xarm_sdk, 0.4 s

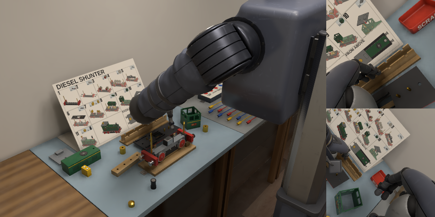R 440 -301 258, 0 1 -100, 94 34 0, 32, tips 15 24 124, 23 70 125, 6 70 125, -10 40 66, -21 39 60. L 516 -109 70, -1 0 -100, -100 4 1, 96, tips 15 9 124, 21 -103 125, 4 -103 125, -12 -103 122, -28 -101 104. Base. Camera -257 766 774, 58 -66 -48, -75 -66 0
right.set_servo_cartesian([439.6, -300.8, 258.0, -180.0, -0.4, 109.9])
right.set_gripper_position(279)
right.move_thumb(15.0, 23.5, 124.1)
right.move_index(23.4, 69.9, 125.5)
right.move_middle(5.9, 70.1, 125.1)
right.move_ring(-9.7, 39.9, 65.8)
right.move_little(-21.4, 39.4, 59.7)
left.set_servo_cartesian([515.7, -108.9, 69.6, 179.6, 0.2, -92.1])
left.set_gripper_position(850)
left.move_thumb(15.1, 9.0, 124.0)
left.move_index(21.2, -102.7, 125.2)
left.move_middle(3.8, -103.2, 125.0)
left.move_ring(-12.5, -103.4, 121.7)
left.move_little(-27.5, -101.2, 104.0)
base.move(0.0, 0.0, 0.0)

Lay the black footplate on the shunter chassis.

right.set_servo_cartesian([439.2, -299.8, 257.9, -179.9, -0.4, 109.9])
right.move_thumb(15.2, 23.6, 124.1)
right.move_index(23.4, 69.8, 125.4)
right.move_middle(5.9, 70.2, 125.1)
right.move_little(-21.2, 39.4, 59.7)
left.set_servo_cartesian([516.6, -108.4, 55.5, 180.0, -0.1, -92.1])
left.move_thumb(15.0, 9.0, 124.0)
left.move_index(21.3, -102.6, 125.3)
left.move_middle(3.8, -103.0, 125.1)
left.move_little(-27.5, -101.8, 104.0)
